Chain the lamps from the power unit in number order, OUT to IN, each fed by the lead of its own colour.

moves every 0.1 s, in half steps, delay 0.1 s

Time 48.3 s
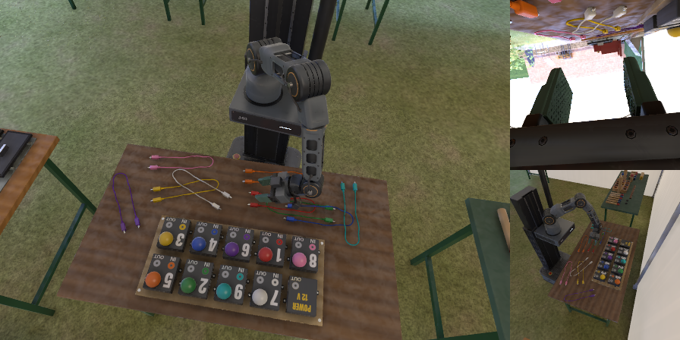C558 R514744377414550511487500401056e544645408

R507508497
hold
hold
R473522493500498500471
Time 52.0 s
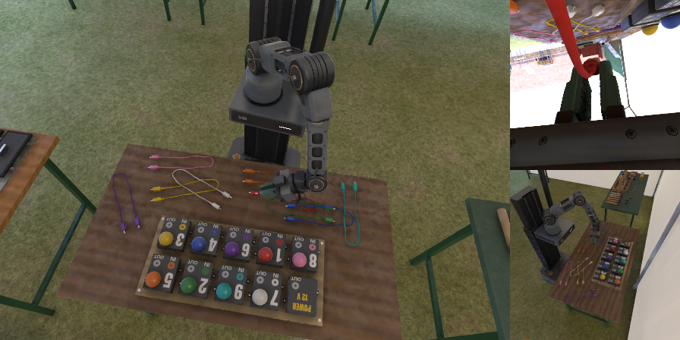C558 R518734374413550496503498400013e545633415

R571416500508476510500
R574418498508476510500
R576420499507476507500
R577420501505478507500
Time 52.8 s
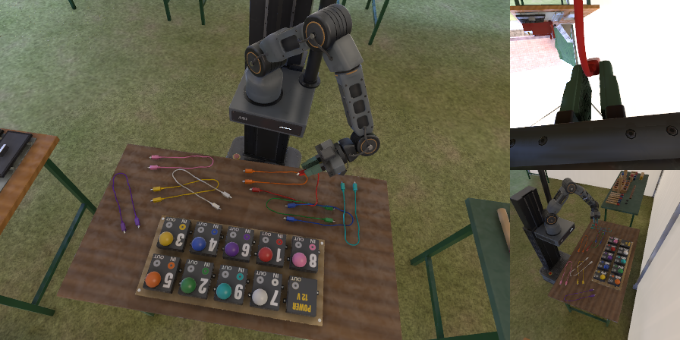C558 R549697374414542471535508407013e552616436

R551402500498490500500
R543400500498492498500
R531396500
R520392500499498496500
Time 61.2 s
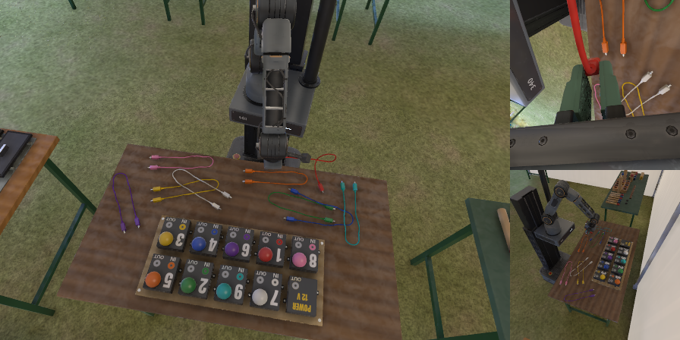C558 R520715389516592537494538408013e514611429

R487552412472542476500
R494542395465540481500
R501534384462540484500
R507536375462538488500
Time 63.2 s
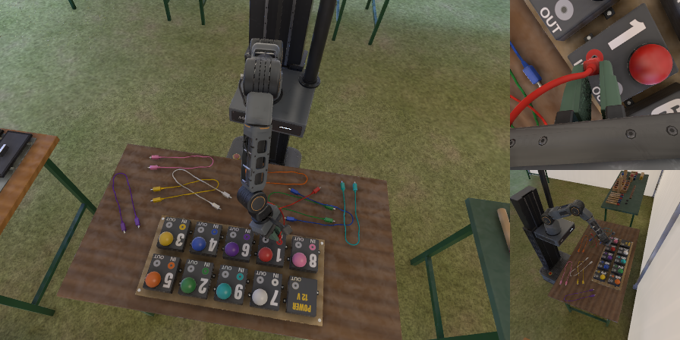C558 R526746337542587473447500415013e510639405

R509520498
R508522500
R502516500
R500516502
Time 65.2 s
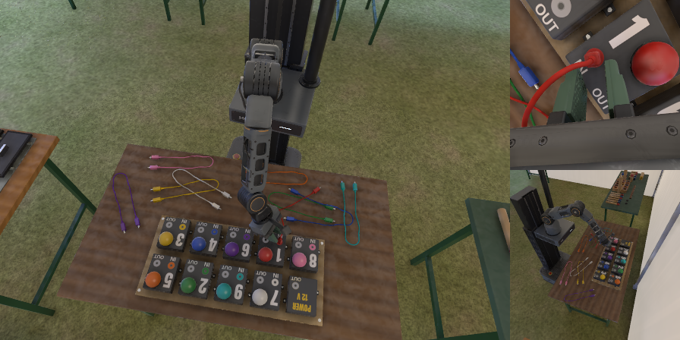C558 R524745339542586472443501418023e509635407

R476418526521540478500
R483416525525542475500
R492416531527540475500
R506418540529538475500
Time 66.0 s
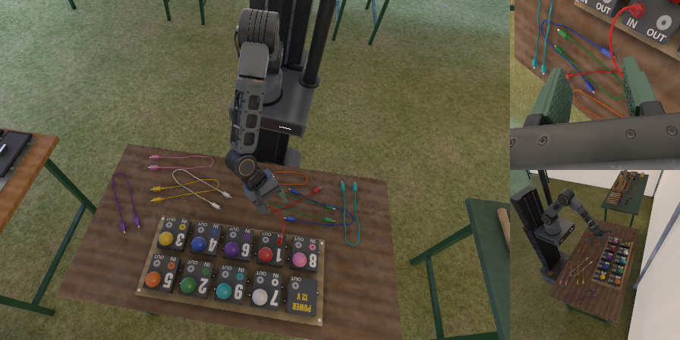C558 R527714356557580481420550467056e509614425

R568484567548518483500
R568488567552516486500
R566492566553514490500
R567494564553514492500
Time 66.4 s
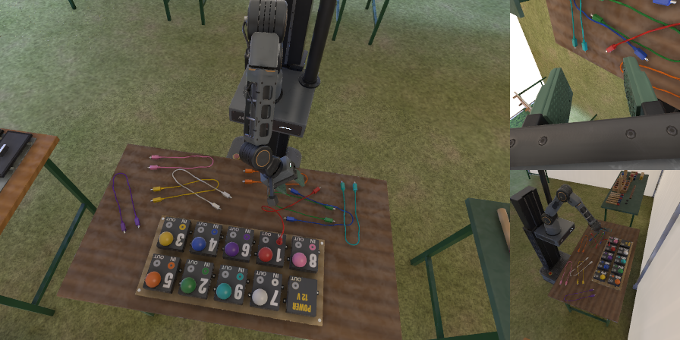C558 R542711370565576502424565500056e514612428

R563500562552512496500
R560510557553510500500
R554524547555510503500
R546536538554510507500
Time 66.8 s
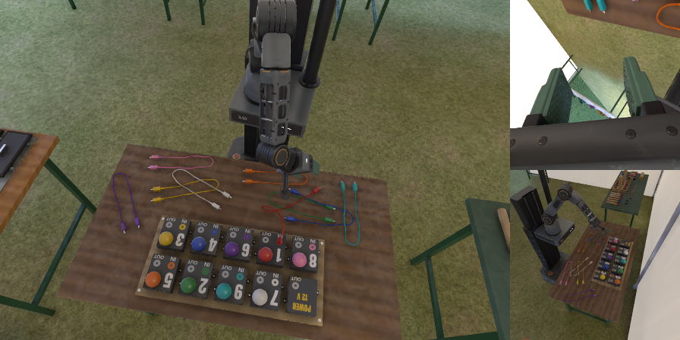C558 R555712383567570524426560531056e520614425

R533548527553510509500
R523558517551512510500
R513564505551514512500
R507568497548516516500
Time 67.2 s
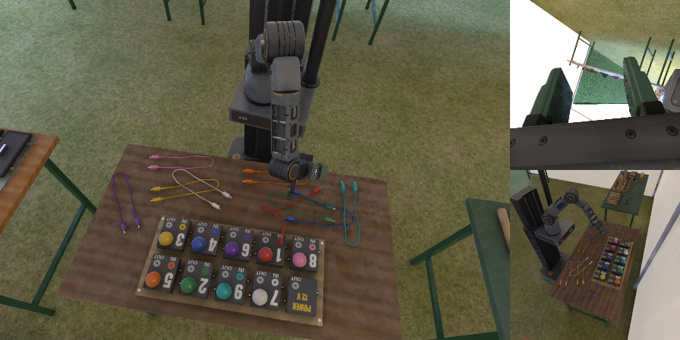C558 R562723388565561544426537557056e524626414

R505572495547518518500
R503572495546516517500
R503566495534510513500
R501556496519506508500
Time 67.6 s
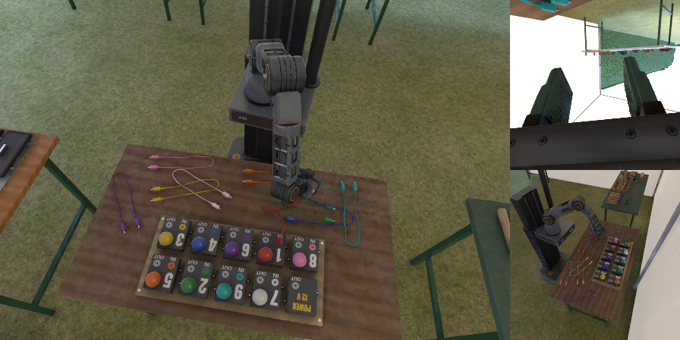C558 R563738387564552557431506572056e526643403

R500534500
hold
hold
R500498500500500500500
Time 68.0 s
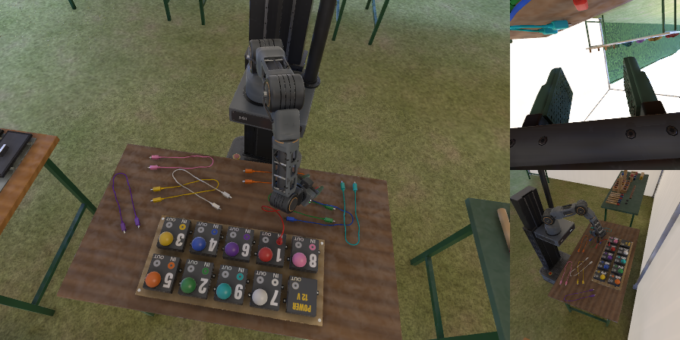C558 R563744386564550558433500574056e526647402

hold
R502504500500500500471
R513522507497504504500
R525540515495506505500
R531548520495508507500
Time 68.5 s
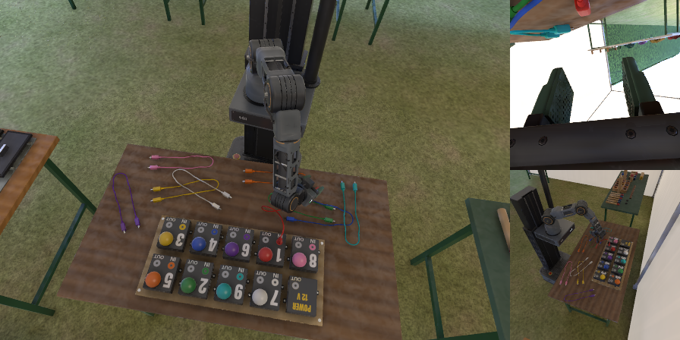C558 R565748388564552556434500575045e528649402

R529550520495508507500
R520548514
R511544508498502502500
R505532503
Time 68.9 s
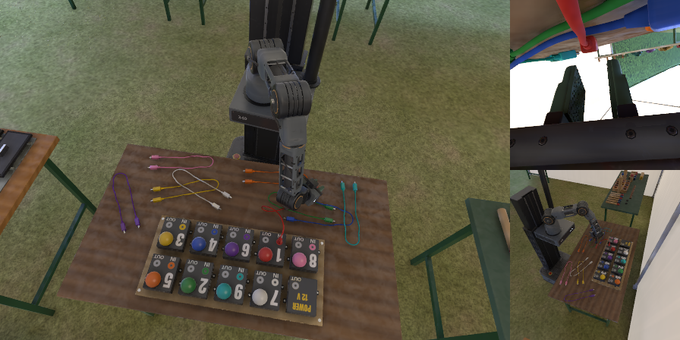C558 R570759391565556552437500578027e531654401

R502520502
hold
R498502500
R500500500500500500473
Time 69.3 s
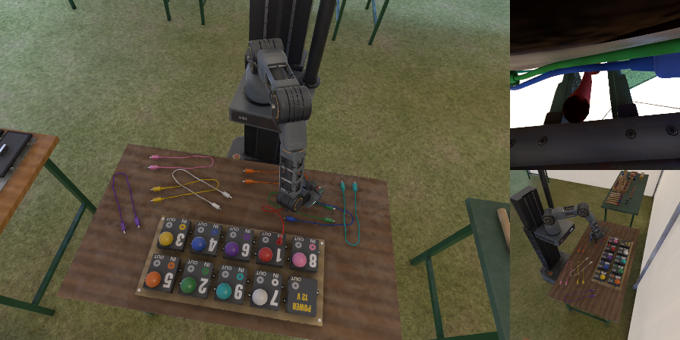C558 R570761391565556552437500578027e532657400

R500500500
hold
hold
hold
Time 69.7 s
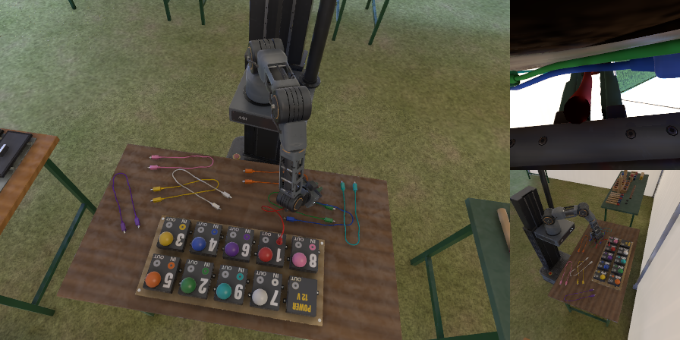C558 R570761391565556552437500578013e532657400

hold
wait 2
R500474500498500500500
R498444498494498501500
R495420483484488511500
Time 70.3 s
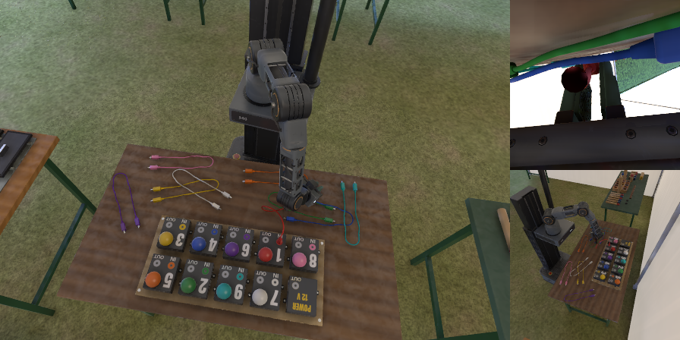C558 R570756391564557551437502578013e531651402

R491410465475478522500
R485414444468474528500
R480428429463474531500
R477446412461480533500
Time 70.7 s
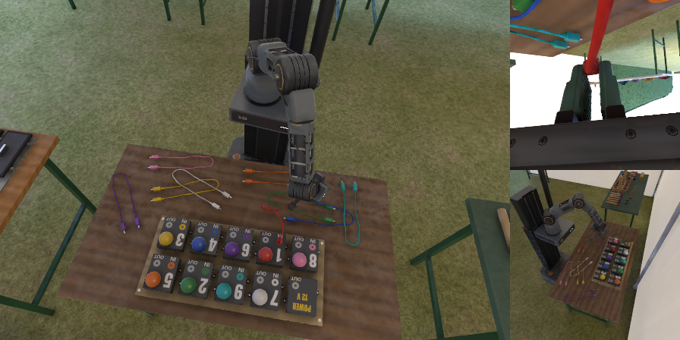C558 R567738380543578545424505565013e533634410

R475458401458484535500
R471468392456488536500
R470474386456490536500
R467482379456492534500
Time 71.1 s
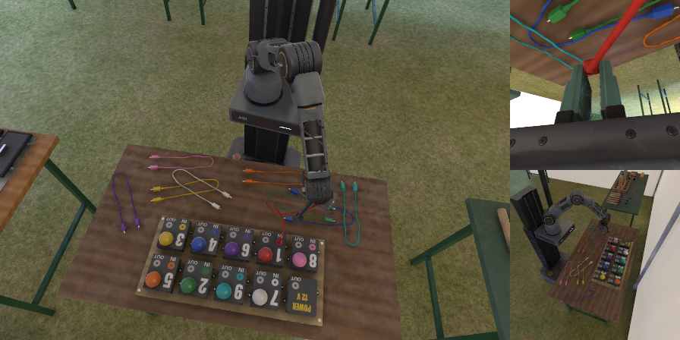C558 R561730358517596521417503556013e535631412

R466488375455494534500
R465492371455496534500
R465496369453498533500
R461506368453498531500
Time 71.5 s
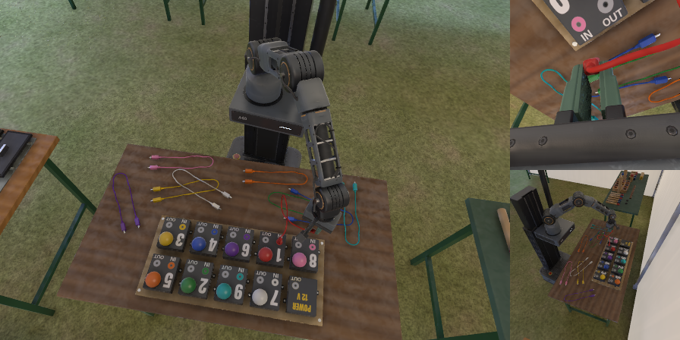C558 R554728330492599488415500553013e537639408

R460520372454498527500
R463552391460500525500
R466578414469500520500
R474584444481500513500
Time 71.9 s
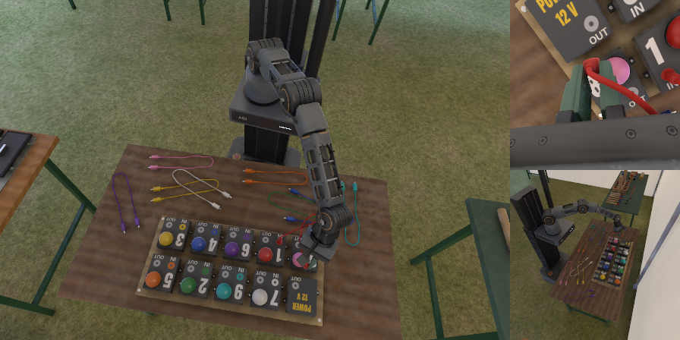C558 R546736307475589462415499553013e538658401

R482568468489502504500
R490542488
hold
R498504502
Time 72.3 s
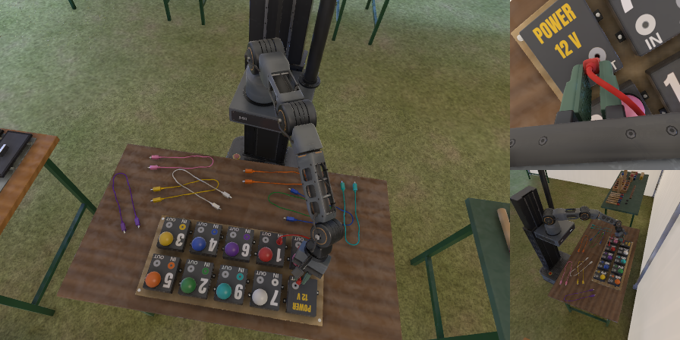C558 R544746303473587458415500553013e537669400

hold
hold
hold
R496512497498500502500
R493524493495500503500
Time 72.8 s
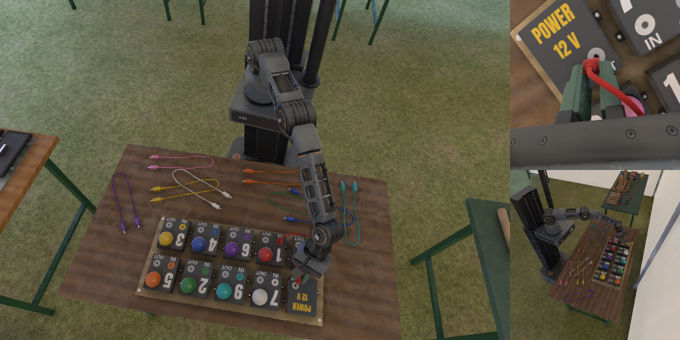C558 R543746303473587458415500553013e537670399

R493524495
R496518497
R500514502
R499518504
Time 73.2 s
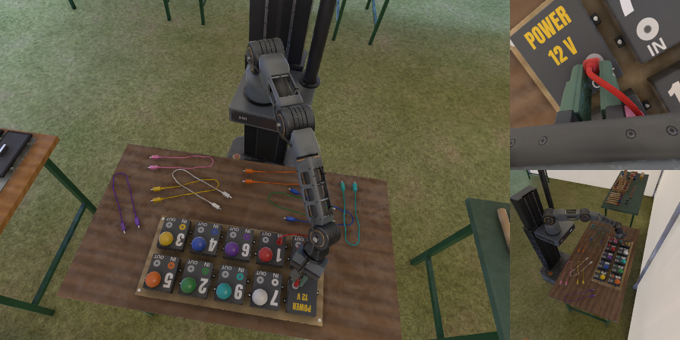C558 R542750302472585456415500553013e537674399

R499524506
R499530506
R499528506
hold
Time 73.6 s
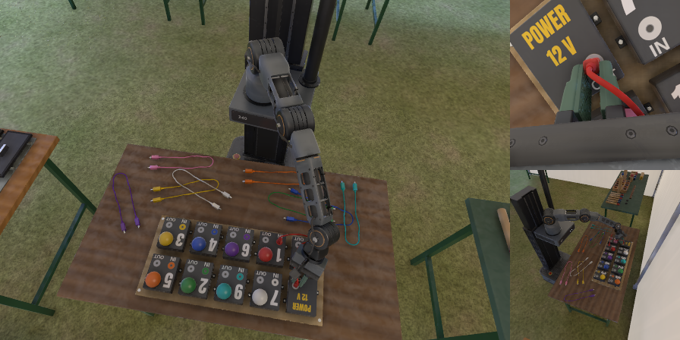C558 R542752302472584454415501553013e537676399

hold
R499510504504500499504
R500502502504500499510
R500500500
hold
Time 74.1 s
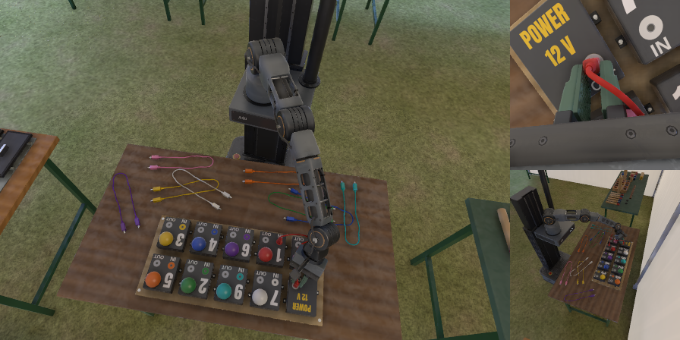C558 R542752302472585455415500553023e537676399

hold
R502494502
R508476512504498501500
R514452521506498499500
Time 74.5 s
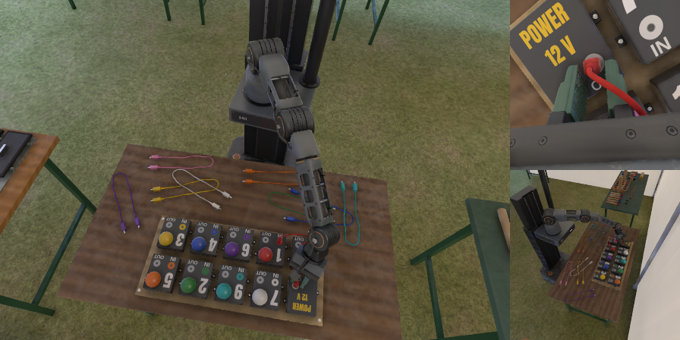C558 R543751302472585456415500553023e537673399

R520422533511504484500
R525400538516512469533
R527388540517516456500
R529390540516516450500
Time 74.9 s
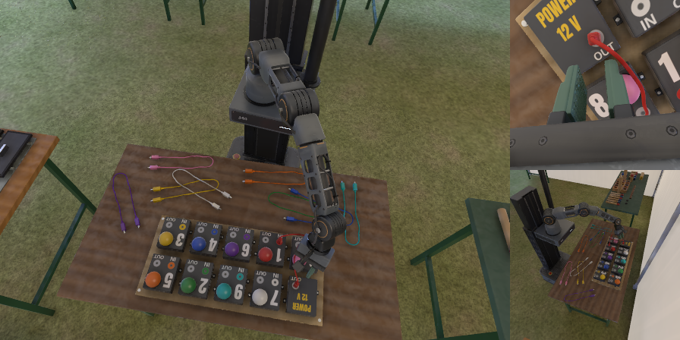C558 R548734309484592465418507557023e536651403

R527394546516516448500
R528400555516516448500
R529414567518514451500
R531428578520514451500
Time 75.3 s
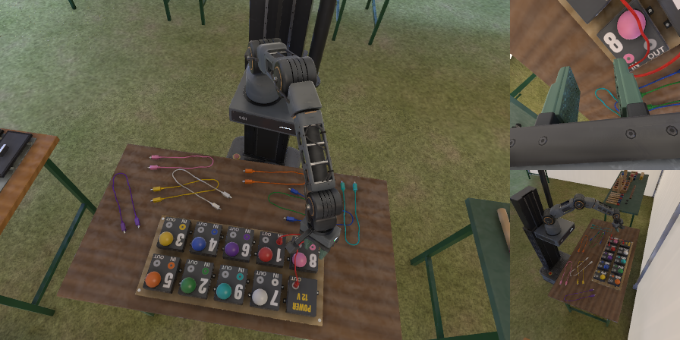C558 R553712320515596475432529568048e530631411

R532448584522514451500
R535466591524514452500
R535486593528514453500
R531502588529516455500
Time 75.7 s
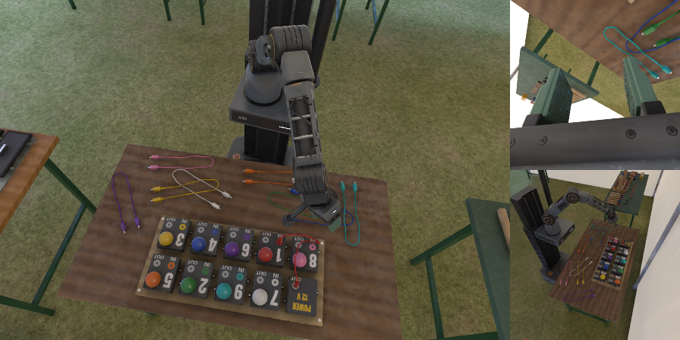C558 R561702338546588487451537579056e525619420

R527526577529520457500
R524548564531524459500
R519566549532526462500
R513576535529530465500
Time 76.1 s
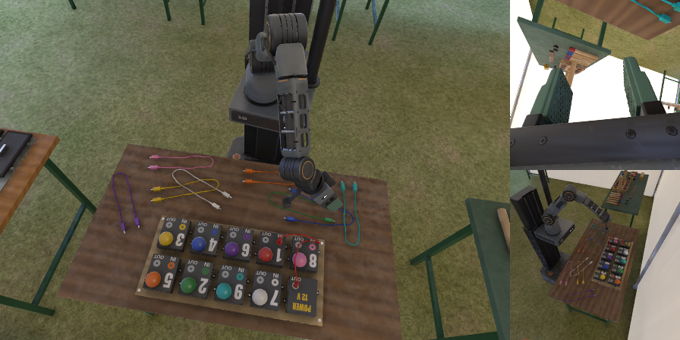C558 R566709353569572495476530592056e524620419

R509584526527534469500
R506588522526536471500
R505594517526540473500
R505596515523540476500
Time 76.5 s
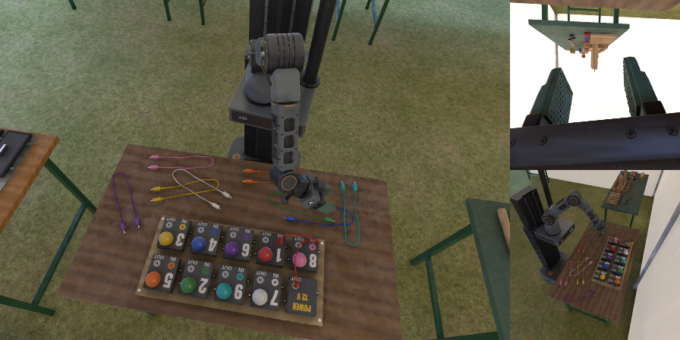C558 R568727359582556489505513599056e523631410

R503584515517528485500
R504564513511514494500
R503534507
hold
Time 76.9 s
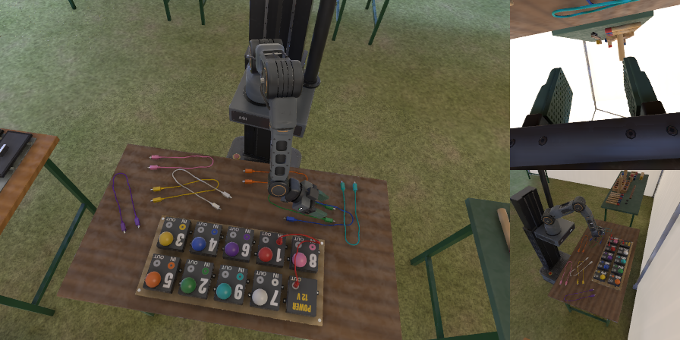C558 R569744362584550480523500597056e524641404

R500500500
hold
R502504498500500500471
R515520495
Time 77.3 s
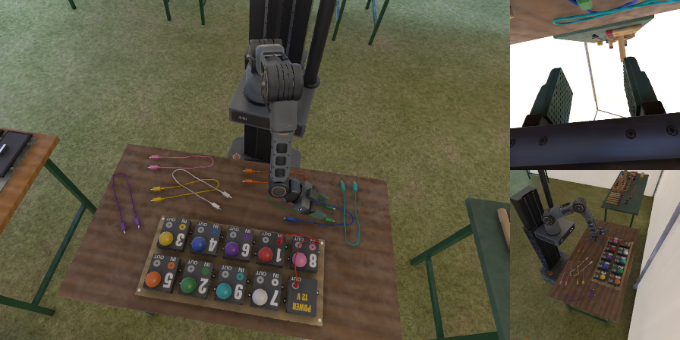C558 R569744362584550480523500597056e524641404

R528538491500498500500
R536546491
R535546491500498500500
R524546495
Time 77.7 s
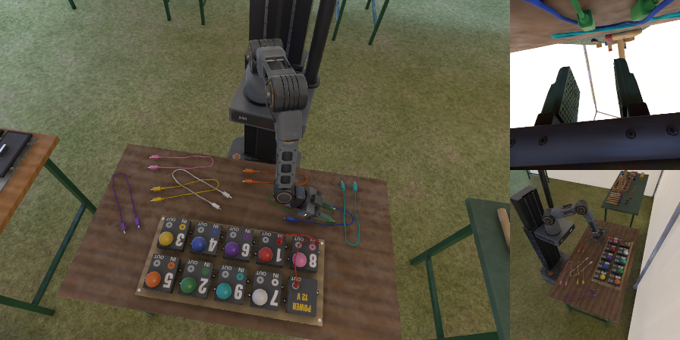C558 R576753360585550481522500598030e529650401

R513544496
R504532499
R502520500
hold
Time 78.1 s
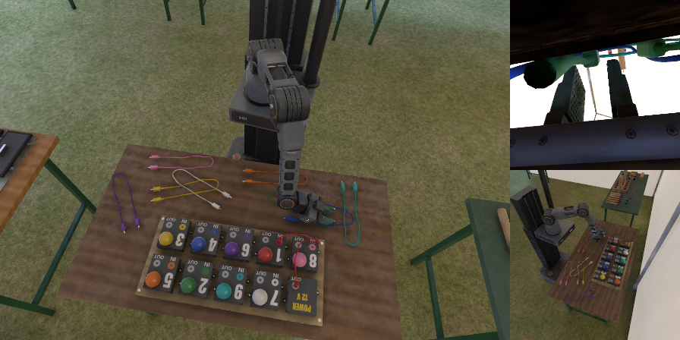C558 R578760359585550481521500598027e531657400

R500502500
R498500500500500500473
hold
hold
hold
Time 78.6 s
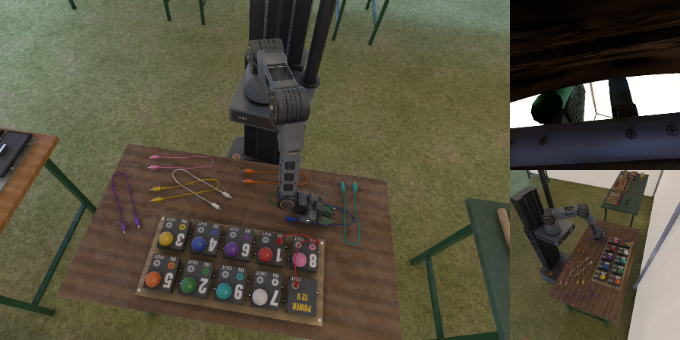C558 R578761359585550481521500598019e530657400

hold
hold
hold
hold
R500474500
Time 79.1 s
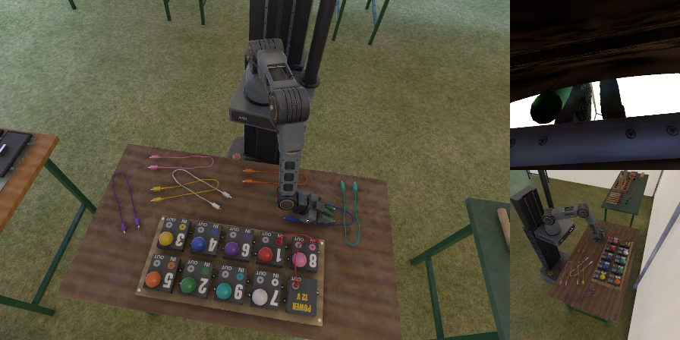C558 R578761359585550481521500598013e530657400

R500448502495500503500
R498428502483494513500
R493424503471488525500
R491424502465484532500
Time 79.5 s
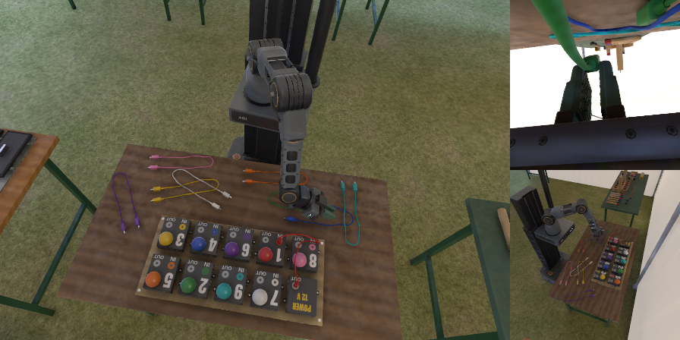C558 R577747360581555478517513598013e531643405

R487428502463484533500
R486430499463484533500
R484432499462484535500
R480434498464484536500
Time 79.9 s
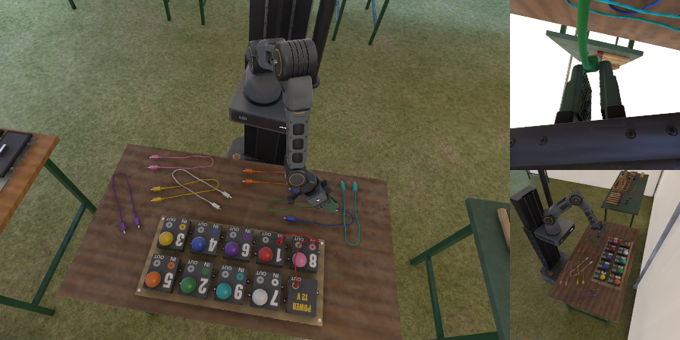C558 R574732360568567470499542591013e531625416

R474436497464484536500
R465440493466486538500
R457444489468488538500
R447450487469488541500
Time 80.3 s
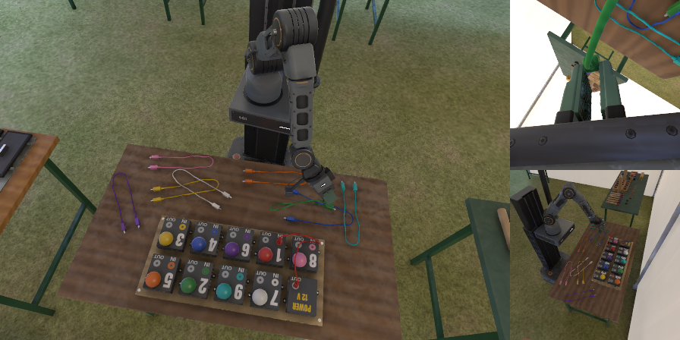C558 R567719359552575458475560576013e529613427

R438456484471490543500
R429464480475492546500
R423472476478494549500
R417480475484494550500
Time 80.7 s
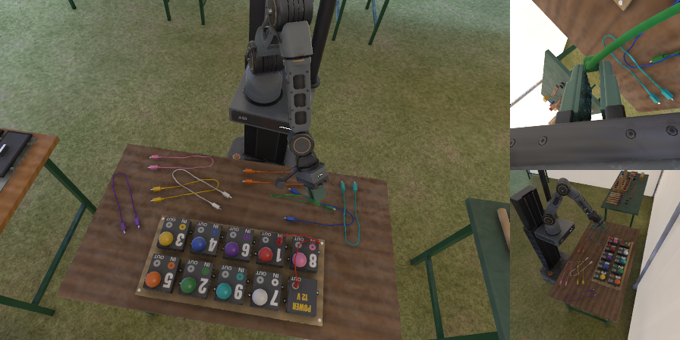C558 R552711354529579446450560562013e526607435

R415488475488494551500
R414500471492494551500
R414512471498494553500
R422532472506494552500
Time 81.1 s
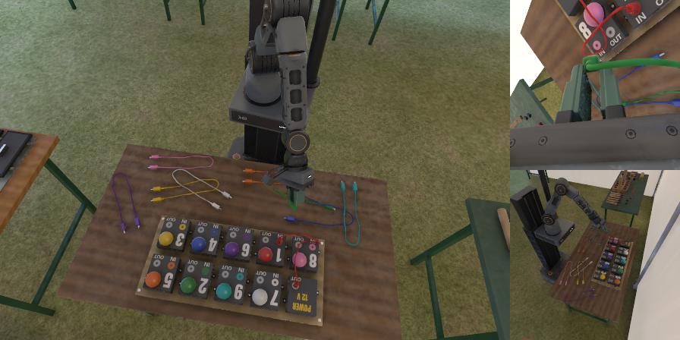C558 R534711349501581441427541555013e524608434

R433552476513492549500
R449570478518490544500
R465584479519490538500
R479604482518494524500
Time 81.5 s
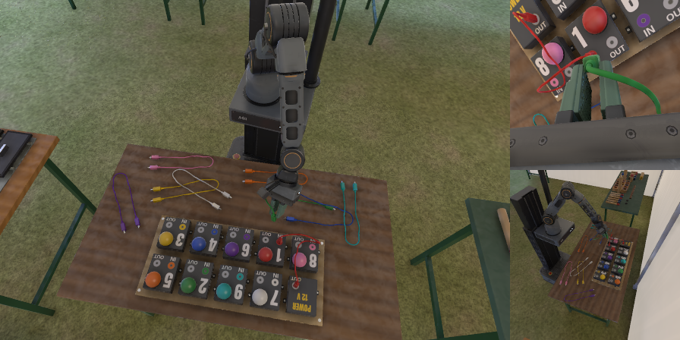C558 R522724344478584450415508552013e525617422

R485614481515500509500
R489598484510504502500
R494572491506502499500
R499538496
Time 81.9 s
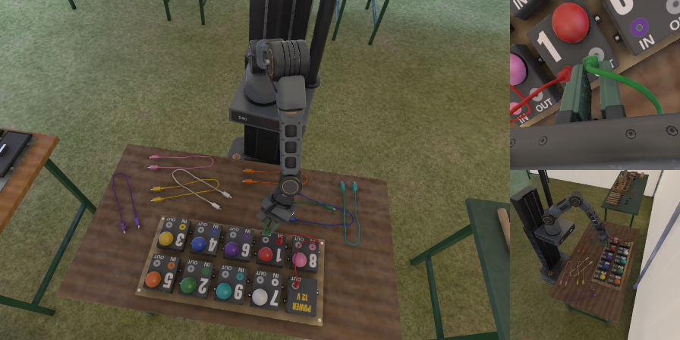C558 R520744341473587458415500553013e527631410

hold
hold
hold
hold
